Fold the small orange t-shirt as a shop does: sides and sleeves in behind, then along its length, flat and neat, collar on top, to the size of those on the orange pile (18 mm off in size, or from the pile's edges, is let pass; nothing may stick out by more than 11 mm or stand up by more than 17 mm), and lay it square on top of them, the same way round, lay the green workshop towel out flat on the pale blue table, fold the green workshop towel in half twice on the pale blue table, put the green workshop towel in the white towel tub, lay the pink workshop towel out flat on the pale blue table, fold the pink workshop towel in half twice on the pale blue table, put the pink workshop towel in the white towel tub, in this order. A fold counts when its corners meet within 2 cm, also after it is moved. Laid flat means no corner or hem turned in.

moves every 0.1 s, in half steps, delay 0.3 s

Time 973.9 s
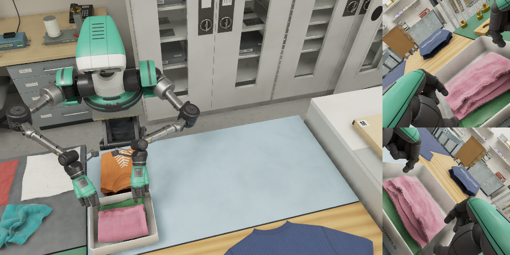C546 R398791425510598480560478423027t515518624i515576625m506543574r490540566l479539560e309738502 L440792436496598478492521597027t515482625i515424626m506456574r490460566l478461560e497767533

R496472506497500497500i500501500 L498472507496500500500t500501500i500499500
R496476506497500497500 L498474507496500500500t500501500
R496478506497500499500 L500478504
R497484503 L501484504
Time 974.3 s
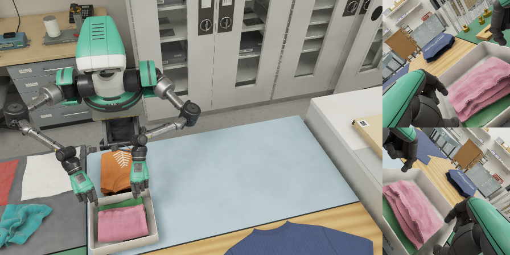C546 R398786426512597479559476423029t515516624i515577625m506543574r490540566l479539560e307737503 L440787438496597475492525597028t515483625i515423626m506456574r490460566l478461560e498766534

R499488503 L501490502498500501500
hold
hold
R500500500
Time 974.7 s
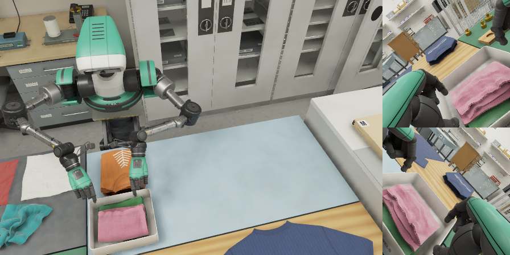C546 R397782427513596477559474424029t515516624i515577625m506543574r490540566l479539560e305736504 L440783438496596473492526596029t515484625i515423626m506456574r490460566l478461560e499765534

hold
Ri500501500
R496498501 L496500495
R491494503499500498500t500499500i500501500 L492502490497500499500
R485490506499502498500 L485506482495500498500
R481488507t500498500i500501500 L483510476493500498500e484500487
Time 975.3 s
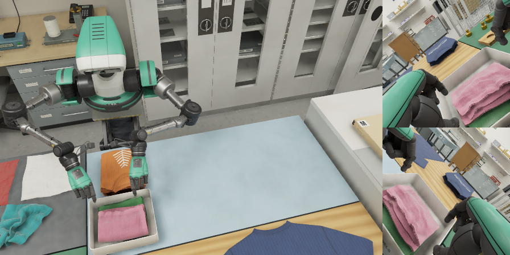C546 R397782427513597477559474424030t515516624i515578625m506543574r490540566l479539560e305736504 L440783438496596473492527596029t515484625i515423626m506456574r490460566l478461560e498765534

R479488506502502499500 L480512473491500499500
R479488506502502499500t500498500i500502500 L481512473491500499500
R481488505502504499500 L483518476491500499500
R481488505502504499500i500502500 L485520478491500499500t500499500i500501500
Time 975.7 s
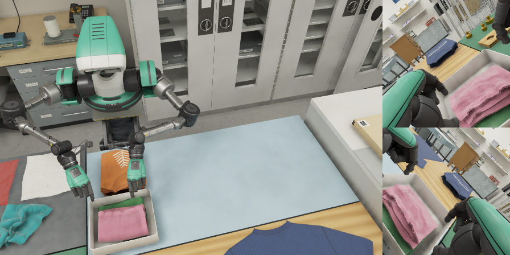C546 R394780428514596477558473423031t515515624i515579625m506543574r490540566l479539560e302736506 L437784434497595470492530595029t515484625i515423626m506456574r490460566l478461560e496765532

R485490506502504499500t500499500 L487522481489500500500
R487492505502502499500t500499500 L488522485489500500500t500498500
R491494503502502499500t500499500 L491522488491500499500t500499500
R494496502502504499500 L493524494491500499500
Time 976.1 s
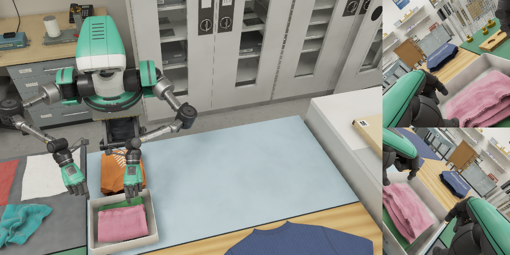C546 R390778429514597478556474421034t515513624i515581625m506543574r490540566l479539560e299736508 L434788429497593464492536593029t515483625i515423626m506456574r490460566l478461560e492768530

R496498501 L497524497
L500526500496500500500
L500530500
L500532500
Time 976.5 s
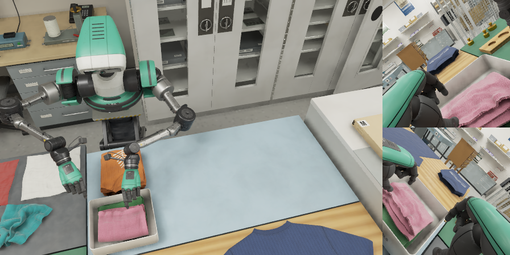C546 R388777430514597479554475420035t515513624i515581625m506543574r490540566l479539560e299736508 L432792427498591458492542591027t515482625i515424626m506456574r490460566l478461560e491771530

L501534502
L503534503e502508506
L510526503
L517514505
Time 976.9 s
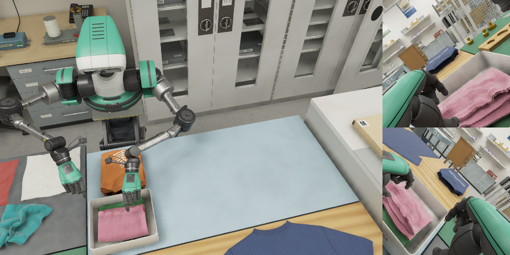C546 R388777430514597479554475420035t515512624i515581625m506543574r490540566l479539560e298736509 L432798426498590457492543590027t515482625i515424626m506456574r490460566l478461560e491774531

L521504505
L521494505
L514480503
L508468504
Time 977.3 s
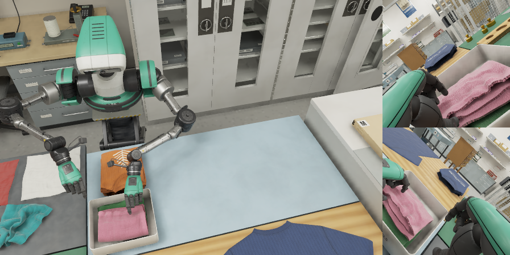C546 R388777430514597479554475420035t515512624i515581625m506543574r490540566l479539560e298736509 L434803427498590457492543590027t515482625i515424626m506456574r490460566l478461560e493775533

L503464503502500499500
L503464501
L501466504504500500500
L502468506506500500500
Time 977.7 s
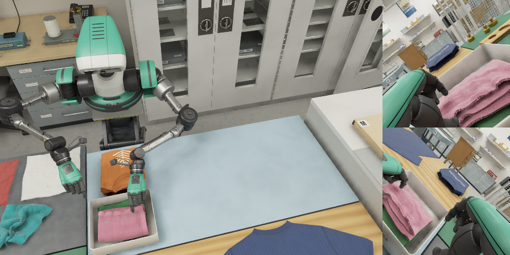C546 R388777430514597479554475420035t515512624i515581625m506543574r490540566l479539560e298736509 L437799428498590457492543590027t515482625i515424626m506456574r490460566l478461560e495773534

L501468508507500502500
L501468508506500500500e504478494
Re501494502 L500468511504500500500e505478496
L500468511506500500500
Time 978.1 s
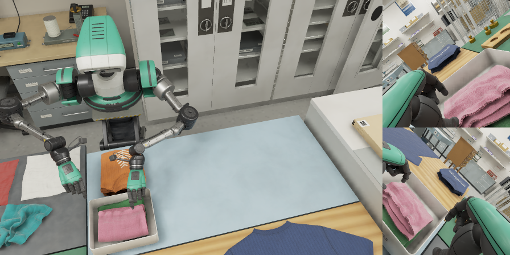C546 R388777430514597479554475420035t515512624i515581625m506543574r490540566l479539560e298736509 L437793429498592460492540591027t515482625i515424626m506456574r490460566l478461560e495770533

L499468513507500502500
R501500502502500499500 L497470516
L497472516504500500500
L497474514504500500500
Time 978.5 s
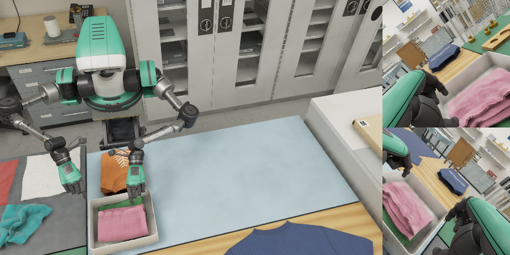C546 R388777429514597478554474420035t515512624i515581625m506543574r490540566l479539560e299735509 L437786431498593464492536593027t515482625i515424626m506456574r490460566l478461560e496766532

L498480511504500500500
L497486510
L500492504502500499500
hold
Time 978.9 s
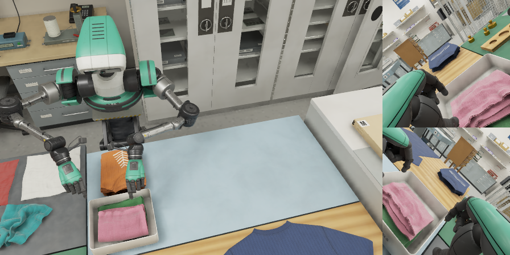C546 R388777430514597479554475420035t515512624i515581625m506543574r490540566l479539560e299735509 L437781434497594467492533594027t515482625i515424626m506456574r490460566l478461560e496764532

hold
hold
hold
L499502498
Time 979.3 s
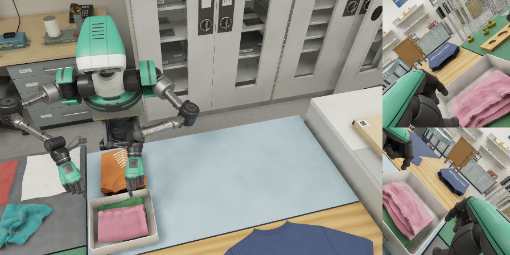C546 R388777430514597479554475420035t515512624i515581625m506543574r490540566l479539560e299735509 L437780435497595468492532594027t515482625i515424626m506456574r490460566l478461560e496764532

L500508496498500501500
L501514491496500501500
L500518489496500500500
L500520487496500500500
L499522485494500500500
L501524487494500500500
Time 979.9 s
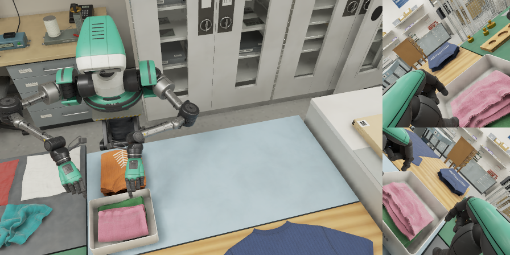C546 R388777430514597479554475420035t515512624i515581625m506543574r490540566l479539560e299735509 L437782433497594466492533594027t515482625i515424626m506456574r490460566l478461560e496765532

L500526489493500498500
L501524491493498498500
L501526491494500500500
L502526493494500500500e502510506
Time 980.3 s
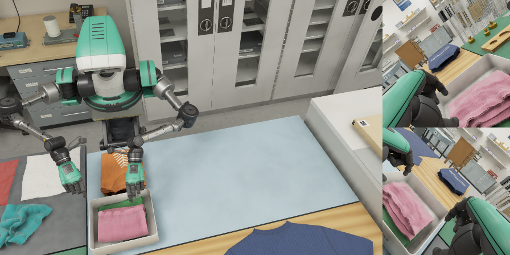C546 R388777430514597479554475420035t515512624i515581625m506543574r490540566l479539560e299735509 L437786430497593463492537593027t515482625i515424626m506456574r490460566l478461560e495768532

L500526496494500500500e504508505
L500526500
L500526500496500500500
L500526500
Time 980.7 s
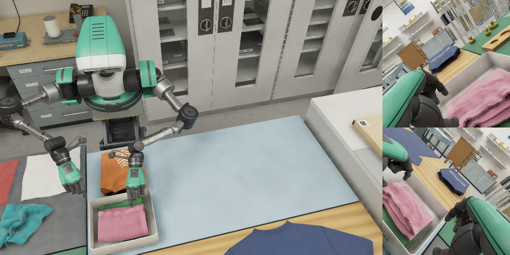C546 R388777430514597479554475420035t515512624i515581625m506543574r490540566l479539560e299735509 L437792429497591459492541591027t515482625i515424626m506456574r490460566l478461560e495770533

L500526500
L500526500
L500528500
L500530500
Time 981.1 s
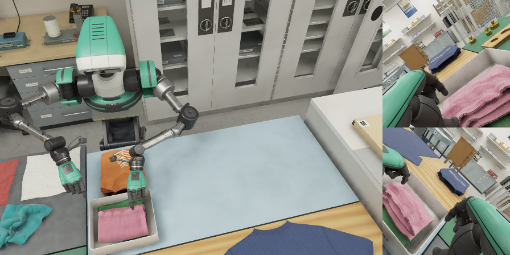C546 R388777430514597479554475420035t515512624i515581625m506543574r490540566l479539560e299735509 L437797428498590457492543590027t515482625i515424626m506456574r490460566l478461560e495773534

L503528501
L509520501
L516508503
L521502505
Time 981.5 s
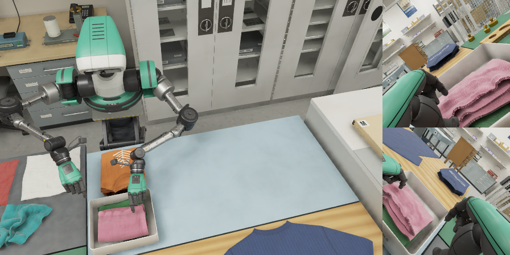C546 R388777430514597479554475420035t515512624i515581625m506543574r490540566l479539560e299735509 L437803428498590457492543590027t515482625i515424626m506456574r490460566l478461560e495776535

L520500508
L517500506
L512500504
L507498502
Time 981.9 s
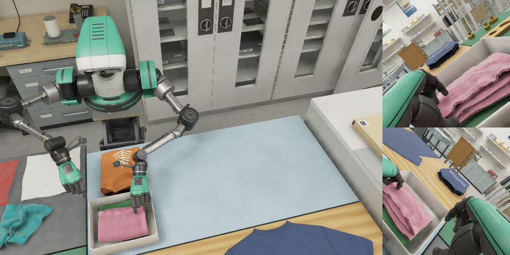C546 R388777430514597479554475420035t515512624i515581625m506543574r490540566l479539560e299735509 L440805429498590457492543590027t515482625i515424626m506456574r490460566l478461560e497776537

hold
hold
hold
L502496499
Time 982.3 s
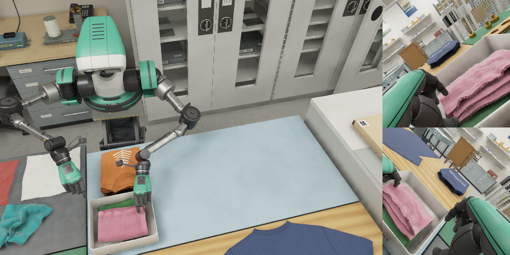C546 R388777430514597479554475420035t515512624i515581625m506543574r490540566l479539560e299735509 L442805429497590457492543590027t515482625i515424626m506456574r490460566l478461560e498776538

L503490501
L503482501
L501476502e503484497
L501472502502500499500
L499468503
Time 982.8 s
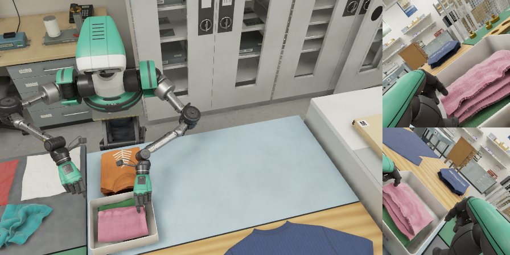C546 R388777430514597479554475420035t515512624i515581625m506543574r490540566l479539560e299735509 L442804429498590457492543590027t515482625i515424626m506456574r490460566l478461560e498775538

L497470503504500500500
L497468503504500500500
L497468503506500500500
L496468506
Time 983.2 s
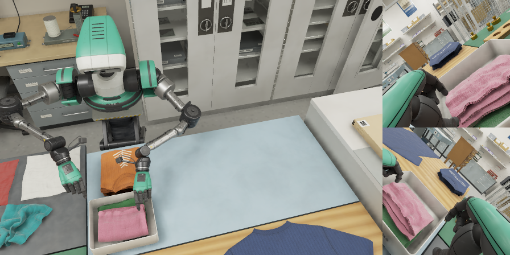C546 R388777430514597479554475420035t515512624i515581625m506543574r490540566l479539560e299735509 L442798430498590457492542590027t515482625i515424626m506456574r490460566l478461560e499772537

L496468506504500500500
L494470507504500500500
L494470507507500502500
L493470509
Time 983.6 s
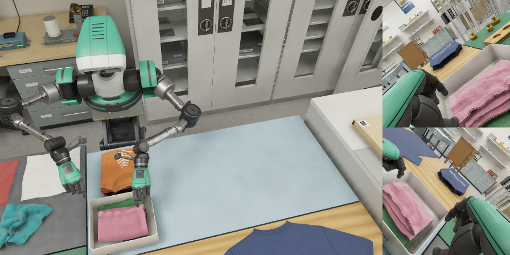C546 R388777430514597479554475420035t515512624i515581625m506543574r490540566l479539560e299735509 L442792431498592461492539592027t515482625i515424626m506456574r490460566l478461560e498769536

L491468510504500500500
L489470510504500500500e499480492
L488472509504500500500
L491476510504500500500
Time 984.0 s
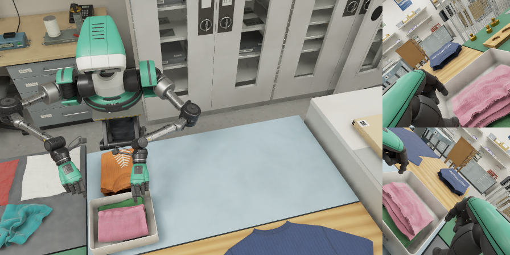C546 R388777430514597479554475420035t515512624i515581625m506543574r490540566l479539560e299735509 L441786432497593464492536593027t515482625i515424626m506456574r490460566l478461560e498767534

L490480508
L494484507502500499500
L495492504502500499500
hold
